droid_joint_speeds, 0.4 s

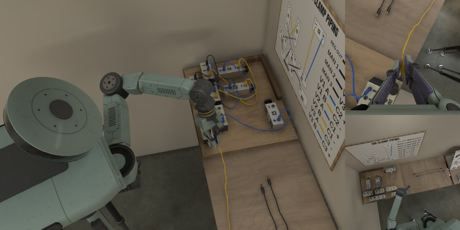R joints -75 101 72 123 61 85 33, 604 8 142, 2 -29 -96, -99 -11 1, 11. Torso joints 615. Base. Camera 244 -646 1326, 19 58 -80, 88 -45 -12

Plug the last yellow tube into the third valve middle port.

[-0.48, -0.32, -0.13, -0.13, 0.05, -0.52, -0.45, 1.00, 0.000, 0.000, 0.000, 0.000]
